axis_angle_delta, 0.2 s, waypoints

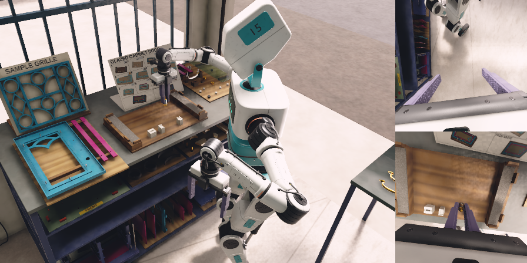R 450 -305 141, -1 0 -100, -78 -63 1, 17. L 260 421 168, 0 0 -100, -79 61 0, 128. Base. Camera 350 1222 1123, -4 -79 -61, -100 2 4

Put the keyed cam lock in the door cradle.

right position: 4.4 10.3 -0.4; rotation: 0.16 -0.89 0.43 0.9; gripper: 0.0
left position: 0.0 0.0 0.0; rotation: -0.84 -0.52 -0.14 0.1
base: 0.0 0.0 0.0
